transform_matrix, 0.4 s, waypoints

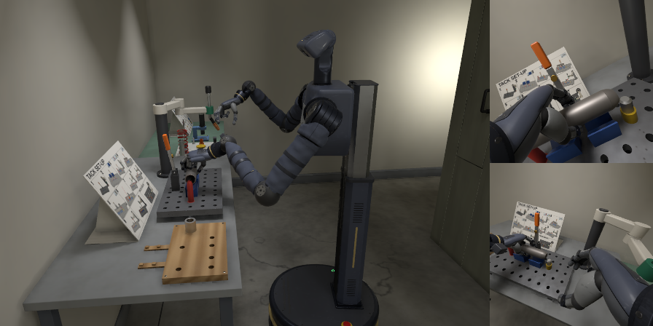R 480 -264 1086, 5 48 -87, 98 15 14, 62, tips 15 8 124, 24 85 125, 6 85 125, -10 40 66, -21 39 60. L 608 17 933, 40 -18 -90, -92 -13 -38, 36, tips 16 -20 124, 24 -71 125, 7 -70 125, -10 -43 56, -22 -42 51. Base. Camera 247 1463 1495, 8 -94 -34, -100 -7 -3
right matrix: -0.202 0.978 0.049 0.480 0.861 0.153 0.484 -0.264 0.466 0.140 -0.873 1.086; gripper: 0.062; thumb: 0.015 0.008 0.124; index: 0.024 0.085 0.125; middle: 0.006 0.085 0.125; ring: -0.010 0.040 0.066; little: -0.021 0.039 0.060
left matrix: 0.051 -0.915 0.399 0.608 -0.976 -0.131 -0.176 0.017 0.214 -0.380 -0.900 0.933; gripper: 0.036; thumb: 0.016 -0.020 0.124; index: 0.024 -0.071 0.125; middle: 0.007 -0.070 0.125; ring: -0.010 -0.043 0.056; little: -0.022 -0.042 0.051
base: 0.000 0.000 0.000

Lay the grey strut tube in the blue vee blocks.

right matrix: -0.200 0.978 0.058 0.479 0.861 0.147 0.487 -0.263 0.467 0.147 -0.872 1.087; thumb: 0.015 0.007 0.124
left matrix: 0.032 -0.917 0.398 0.607 -0.969 -0.126 -0.212 0.018 0.245 -0.379 -0.892 0.911; gripper: 0.021; thumb: 0.021 -0.065 0.105; index: 0.021 -0.049 0.119; middle: 0.006 -0.051 0.117; little: -0.021 -0.041 0.052
